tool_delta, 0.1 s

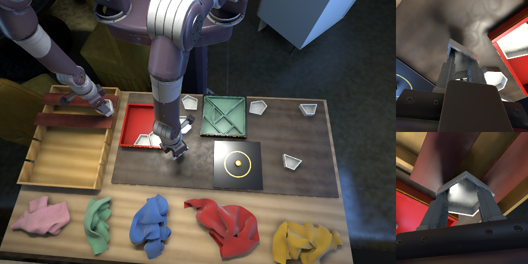R -421 756 390, 0 100 0, -66 0 75, 48. L -104 750 204, 0 100 -1, -60 1 80, 24. Base. Camera 1645, -3 94 34, 100 3 0

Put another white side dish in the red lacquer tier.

R500500500500500500506 L498565499499499456507 B500500500
